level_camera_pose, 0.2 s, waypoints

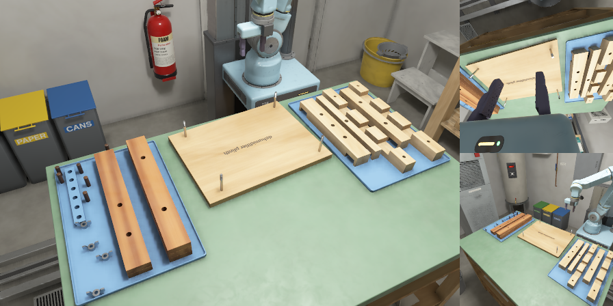R 100 585 1096, -1 100 1, 91 0 41, 58. Base. Camera 821, 0 69 72, 100 0 0
R525646524499600501591500541058 B500500500

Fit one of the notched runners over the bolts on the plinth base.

R547649517500600500591500541055
